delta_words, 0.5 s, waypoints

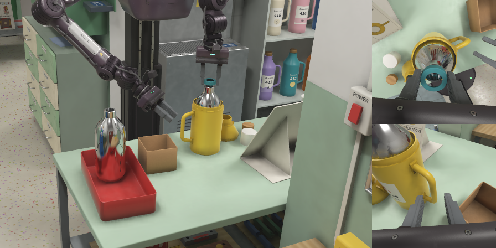R -11 782 1697, 79 54 -30, -36 0 -93, 33. L 120 653 1730, 0 100 0, -100 0 1, 42. Base. Camera 924, 2 43 90, 100 -5 0

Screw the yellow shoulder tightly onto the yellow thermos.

R right 27 down 17 near 9 tipaway 0 L down 12 near 1 close 12 B500500500
